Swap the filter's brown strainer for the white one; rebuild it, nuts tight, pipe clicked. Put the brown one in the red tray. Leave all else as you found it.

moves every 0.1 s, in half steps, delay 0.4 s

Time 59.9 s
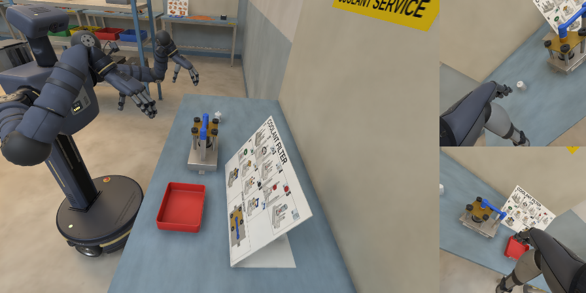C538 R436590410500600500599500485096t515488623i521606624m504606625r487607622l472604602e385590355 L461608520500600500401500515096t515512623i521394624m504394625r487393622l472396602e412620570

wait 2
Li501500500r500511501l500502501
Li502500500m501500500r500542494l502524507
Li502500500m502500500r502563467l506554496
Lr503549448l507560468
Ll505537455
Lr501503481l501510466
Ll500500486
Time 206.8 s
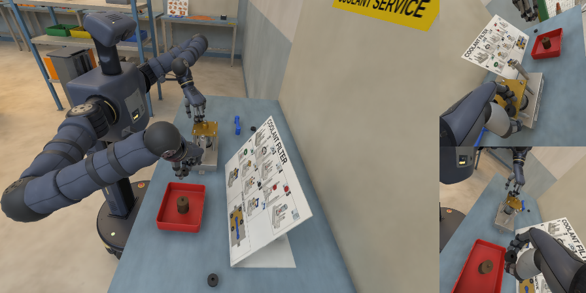C538 R480613363500600501532500595022t514529625i523565625m506566625r490543556l478542551e406597322 L477623456500600501432500573040t515480624i524425626m506424626r490460566l479461560e478568554

L541502555m497508498e466528562
L557504537m498502500
Rt503518494 L555504510m499499501
L544500479m500497501
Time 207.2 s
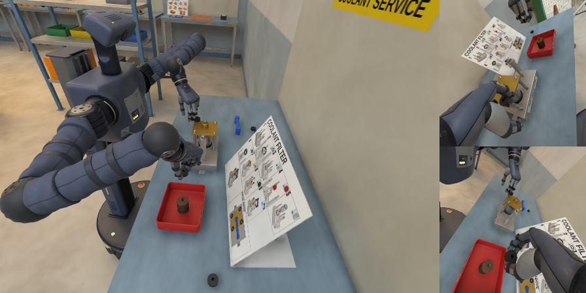C538 R480613363500600501532499595022t514529625i523565625m506566625r490543556l478542551e406597322 L471623462500600500433500574039t515480624i524426626m509425625r490460566l479461560e475568558

L527500459m500496501
L506500449i501496500
L486500449i502496500
L467500459i502498500
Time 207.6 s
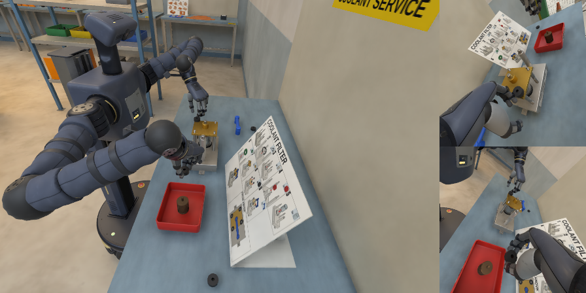C538 R480613364500600500532500595022t515529624i523565625m506566625r490543556l478542551e407597322 L482623468500600500432500573036t515480624i523428625m506430625r490460566l479461560e470574567

L456500476i501500500e508476469
L452500497i500501500e497478486
L453500516e490486504
L465500533m500506499
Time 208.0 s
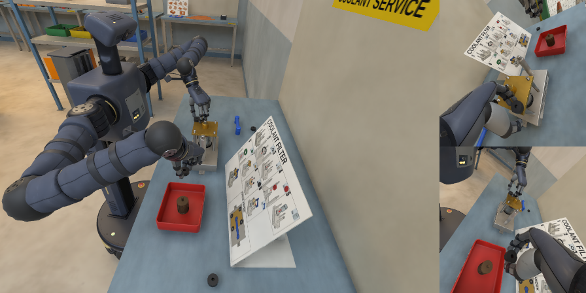C538 R480613363500600500532500595022t515529624i523566625m506566625r490543556l478542551e407597322 L482623458500600501431499573039t515480624i524426625m506427625r490460566l479461560e477571557

L484500547m500509498
L513500555m499510498
L541502555m498509498
L557504537m498502499
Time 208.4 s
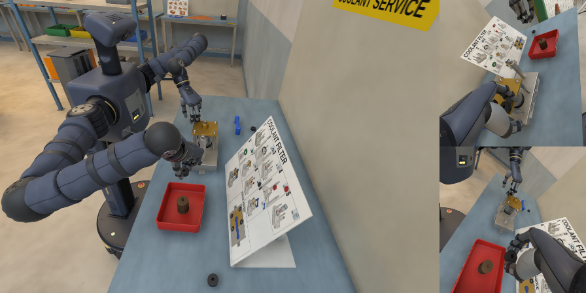C538 R480613363500600501532499595022t515529624i523566625m506566625r490543556l478542551e406597322 L472623457500600500432500573042t515480624i524426625m507420627r490460566l479461560e477567554

L555504510m498500500
L544502479m499497501
L528500458i500495501m500496502e527486462
L507502448e531478446
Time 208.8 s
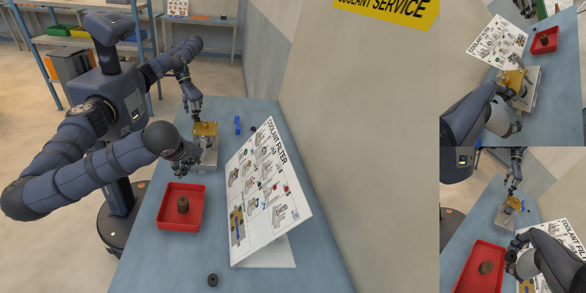C538 R480613363500600500532500595022t515529624i523566625m506566625r490543556l478542551e406597322 L476623468500600500432500573036t515480624i524428625m507431624r490460566l479461560e471572565

Rt501517495 L490502445i501493501e531480446
L486502460m500499500e521488462
Li501500500e507494484
Li500502500
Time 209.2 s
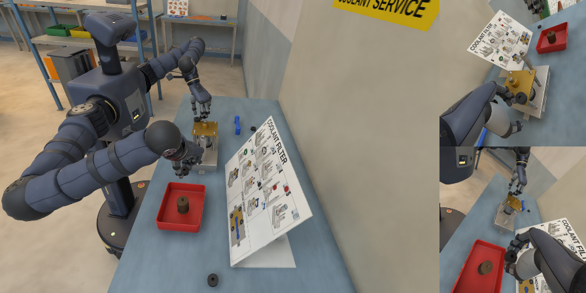C538 R480613364500600500532500595022t515529624i523566625m506566625r490543556l478542551e407597322 L484624463500600500431499573036t515480624i522429625m506428625r490460566l479461560e473573563

hold
hold
hold
hold
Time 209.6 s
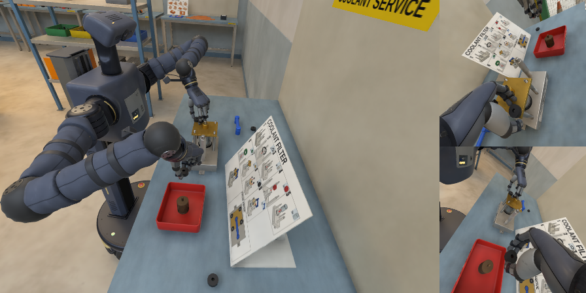C538 R480613363500600500532500595022t515529624i523565625m506566625r490543556l478542551e406597322 L482624457500600501432500573039t515480624i524425626m506427626r490460566l479461560e478570555

L500500500500494500500
L500500500500484500500
L499500501500452500500
L497500500500418500500
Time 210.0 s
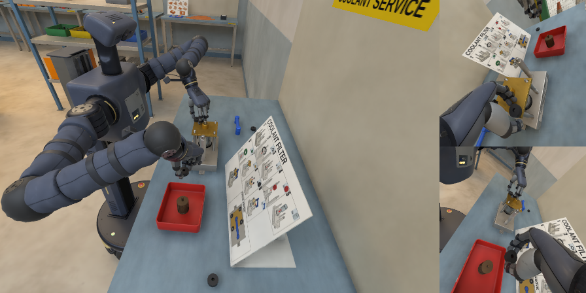C538 R480613363500600501532500595022t515529624i523565625m506566625r490543556l478542551e406597322 L482624457500600501432500573038t515480624i524426626m506427626r490460566l479461560e478570555

L499500499500398500500e508432395
L500500497501390499500
L501498499501388499500
L500500500503388500500e496464388
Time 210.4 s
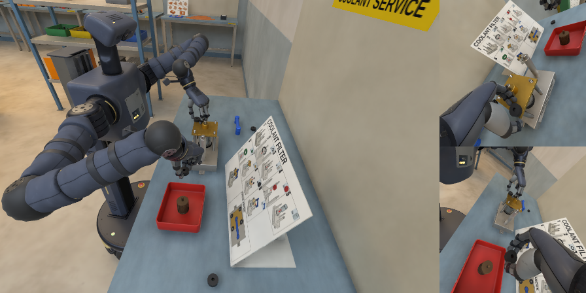C538 R480613363500600500532500595022t515529624i523565625m506566625r490543556l478542551e406597322 L482624457499600500415499553038t515480624i524426626m506427626r490460566l479461560e478567551

L499500501503388500500e484464400
L499500501503390500500e465452408
L500498500503390500500e449444418
L500498500500388500500t500498500i500503500m500503500e453456428
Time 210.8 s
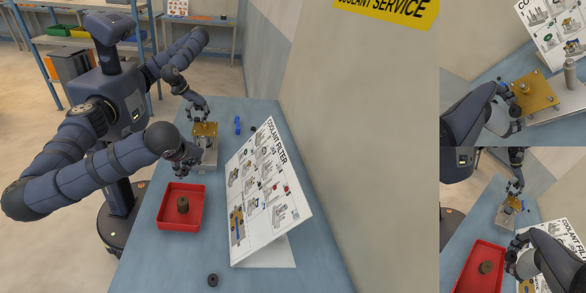C538 R480613363500600500532500595022t515529624i523565625m506566625r490543556l478542551e406597322 L482624457500600499403499475038t515480624i524426626m506427626r490460566l479461560e480555528

L499498499500392500500t500495500i500506500m500505500e463472441
L499500501501398501500i500506500m500505500e435458429
L501500501500426500500t500496500i500506500m500506500e428458436
L500496497499466499500t500501500i500506500m500506500
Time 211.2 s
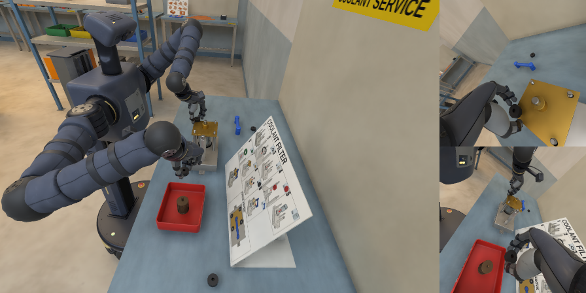C538 R480613363500600500532500595022t515529624i523565625m506566625r490543556l478542551e407597322 L482624457500600501454500411038t515480624i524426626m506427626r490460566l479461560e473545508

Li500506500m500506500
L500502503499502501500t500497500i500504499m500502499
L500502500500532500500t501489498i499506498m500504497r500500498l500500498e514504517
L499500499500576500500t502482496i499507497m500506497r500500497e540518545
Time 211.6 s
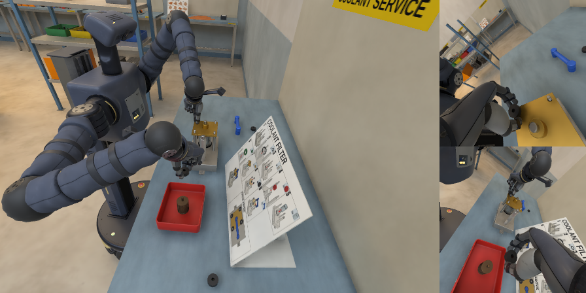C538 R480613363500600501532500595022t515529624i523565625m506566625r490543556l478542551e407597322 L483624457501600501517500401027t515475624i524434626m506433626r490460566l479461560e460537494

L500500500500602500500i499508497m500507497r500500497l501500497
L501500501500610500500t499484496i498511497m500509497r500500497e521506558
L499498501500612500500r500500497l501499497
L500500500500612500500r500500497
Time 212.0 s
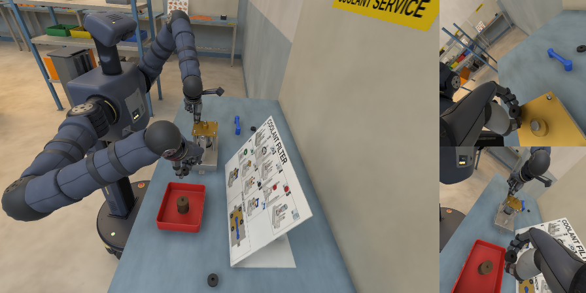C538 R480613363500600501532500595022t515529624i523565625m506566625r490543556l478542551e406597322 L482624457500600500501500400023t516474624i524435626m506435625r490460565l479461559e461537495

L500500500500610500500r500500497l500500498
L499500501500610500500i499509497r500499497l500500498
L499500501499610501500e513532615
L499500501499610501500r500499498l500499498
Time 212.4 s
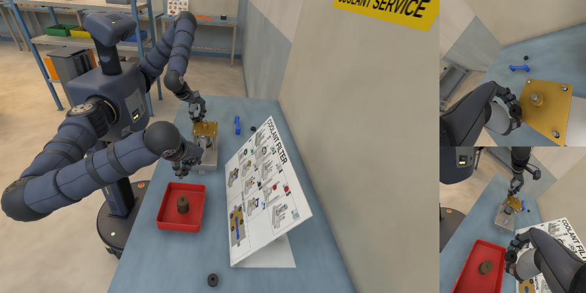C538 R480613363500600501532500595022t515529624i523565625m506566625r490543556l478542551e406597322 L482624457500600500427500432022t516473624i524436626m506436625r490460561l479460555e467539508

L499500501500608500500e510560620
L499500501500604500500
L499500501499598501500r499499499l500499499e501568595
L500500503499588501500
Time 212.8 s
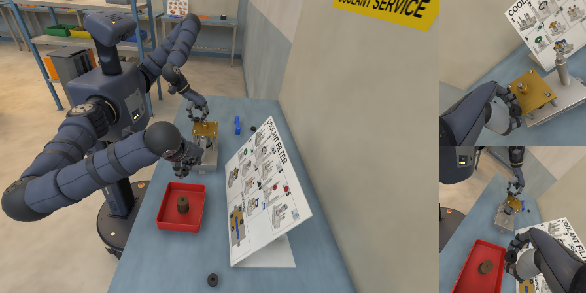C538 R480613363500600501532499595022t515529624i523565625m506566625r490543556l478542551e406597322 L482624457499600501400499508022t516473624i524436625m506436625r490459558l479460553e470543529

L500500503499580501500
L499500501499580501500e520574537
L501500501499580501500e535598521
L501500501500582503500t499487496i498508497m500507497r500499499e545612503
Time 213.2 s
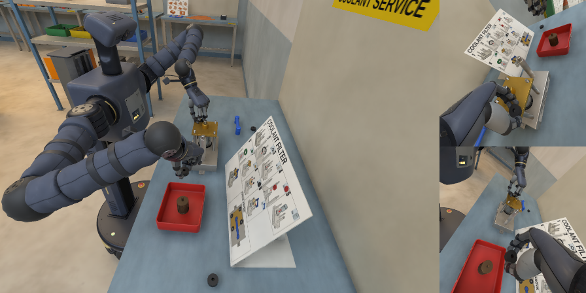C538 R480613363500600501532500595022t515529624i523565625m506566625r490543556l478542551e406597322 L482624457500600501434499575022t516473624i524436625m506436625r490458557l478459551e471557552

L500500503500592503500t499488497i498507498m500506498e548612480
L500500503500600503500t499486496i498509497m500508497
L501500501500606503500t499485495i498511497
L501500501501606501500
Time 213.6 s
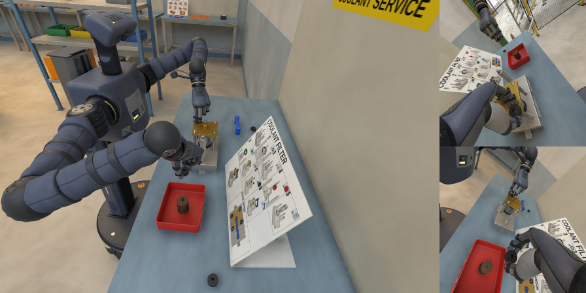C538 R480613363500600500532500595022t515529624i523565625m506566625r490543556l478542551e406597322 L482624457501600501488499599022t516473624i525436625m506436625r490458556l478458551e476573560

L501498501500574503500m499509497
L500498500500530503500t499485496
hold
hold
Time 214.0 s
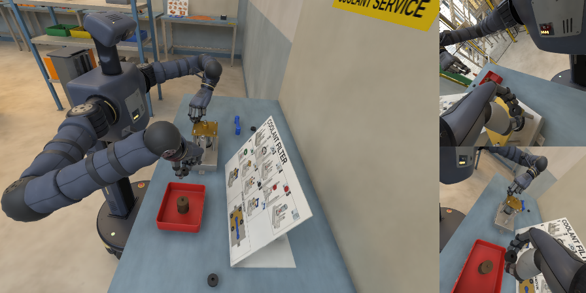C538 R480613363500600500532500595022t515529624i523565625m506566625r490543556l478542551e406597322 L482624457501600500559500581022t516472624i524435625m506435625r490457556l478458551e485591552

Lt499487496i499509497m500507497
L501500501501492499500t500494499i500504499m500503499e496486507
L501500501501454499500t500501500i500499500m500499500
L501498501501414499500t500502500i499498500m500498500
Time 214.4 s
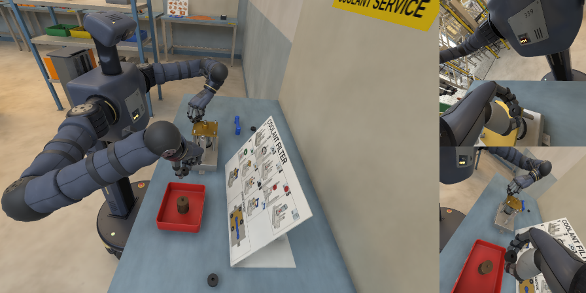C538 R480613363500600500532500595022t515529624i523565625m506566625r490543556l478542551e406597322 L482624457500600499576501565022t515472624i524436626m505436626r490457556l478458551e489595545

L500500503500400500500t500503500i499497500m500497500
L501500501499400501500t500504500i499497500m500497500e458446557
L500500500499404501500t500505500i500493500m500493500r500501504l501502502
L499498499500410500500i500493499m500495499l501503503
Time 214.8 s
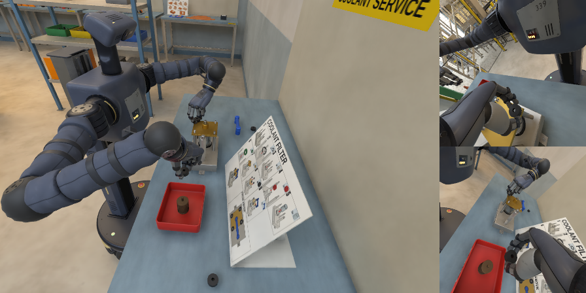C538 R480613363500600501532499595022t515529624i523565625m506566625r490543556l478542551e406597322 L482624457501600501559499581025t515474624i525434626m505434626r490457556l478458551e487592548

L497500500500414500500i500496499m501497499r500502507l500502505
L499500499500412500500i500499500e490440482
L500500500500410500500i500501500r500500503
L501498499500408500500m500498501r500500502l501500502
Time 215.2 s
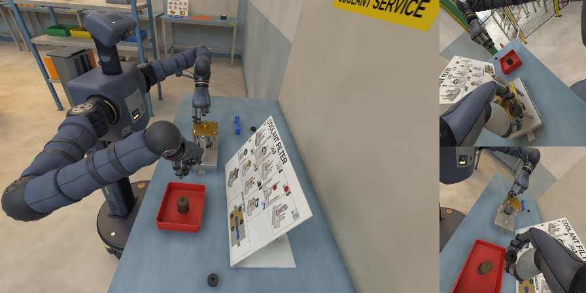C538 R480613363500600501532500595022t515529624i523565625m506566625r490543556l478542551e406597322 L482624457500600501490499600036t515478624i524428626m505428626r490458558l479460552e479583560

L500500497500404500500i500501500r500500502
L501500499501398499500l501500502e510430397
L499500499501392499500r500500502l500500502
L499500499500388500500e490430377
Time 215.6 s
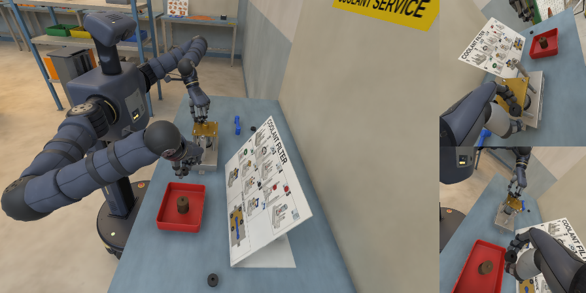C538 R480613363500600500532500595022t515529624i523565625m506566625r490543556l478542551e406597322 L482624457499600500431499573039t515480624i524426625m507427625r490459563l478461556e477571557

L499500499501388501500
L499500501503388500500e489466393
L499502501501388501500e486474404
L497500500501388501500e473468417
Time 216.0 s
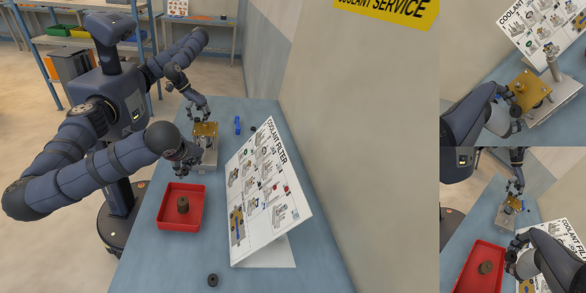C538 R480613363500600500532500595022t515529624i523565625m506566625r490543556l478542551e407597322 L482624457500600499400500504039t515480624i524426625m507426626r490459566l478461559e479557537

Ri498489497m501493498 L497500500503388503500e462464425
L497500500501390501500t500496500i500504500m500506500e458468432
L497500500501390501500e436456428
L500500500500410500500t500496500i500505500m500506500e426454429
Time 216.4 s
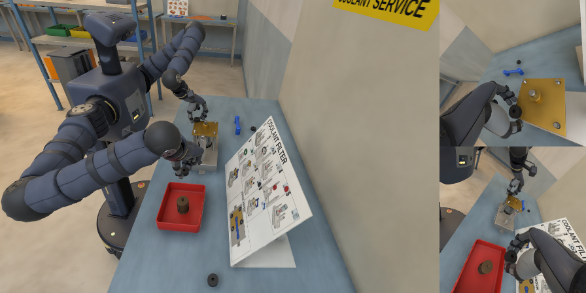C538 R480613363500600500532500595022t515529624i523565625m506566625r490543556l478542551e407597322 L483624457500600499431500428039t515480624i524426625m507426626r490459566l478461560e476548515

L501498496499454499500t500497500i500504500m500506500e453474459
L499498499t500496500i500504500m500506500
Li500505500m500501499
L501500501499522501500t500501500i500505500e511504514
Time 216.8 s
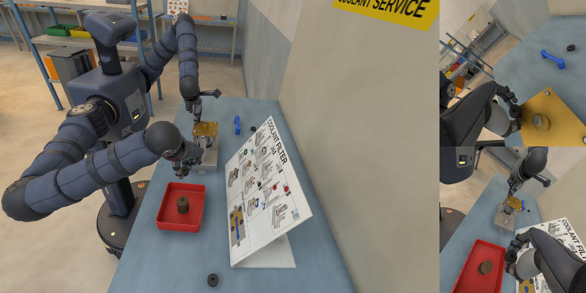C538 R480613363500600500532500595022t515529624i523566625m507566625r490543556l478542551e406597322 L482624457500600501506501400031t515477624i524430625m507431626r490459566l478461560e465540499

L500502500499566501500i500502500e538518544
L499502501500598500500t501493499i499502499m500506499r500500499e538516558
L501500501500610500500t501487497i499506498m499508498r500500497l501499498
L500498500500612500500t501482495i499508497m499510497e514502562
